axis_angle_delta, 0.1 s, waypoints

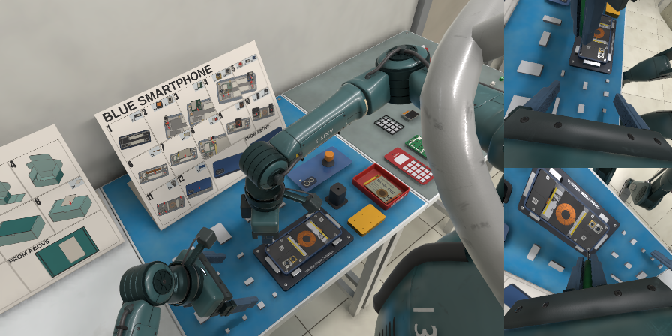R 406 -98 890, 1 0 -100, -60 80 0, 12. L 403 9 867, -16 -62 -76, -97 26 0, 100. Base. Camera 151 191 1525, 46 -48 -75, -77 -64 -7

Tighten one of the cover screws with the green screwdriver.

right position: 0.1 0.1 -0.1; rotation: 0.00 0.00 1.00 17.5; gripper: 0.0
left position: 0.0 0.0 0.0; rotation: 0.12 0.99 0.05 0.1
base: 0.0 0.0 0.0
